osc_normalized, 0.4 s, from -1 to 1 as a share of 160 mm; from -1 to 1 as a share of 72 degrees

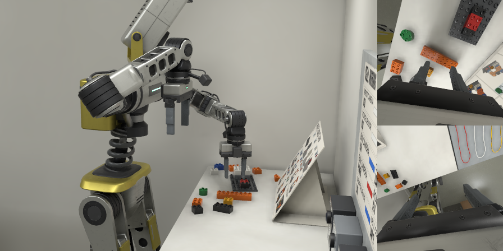R 270 -240 370, 0 0 -100, 0 -100 0, 110. L 324 246 91, 0 1 -100, 92 40 0, 50. Base. Camera 741 -1620 687, -30 93 -21, 95 31 1

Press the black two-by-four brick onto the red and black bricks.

[0.000, 0.000, 0.000, 0.000, 0.000, 0.000, -1.00, -0.011, -0.197, -0.006, 0.000, 0.000, 0.151, 0.10, 0.000, 0.000, 0.000]
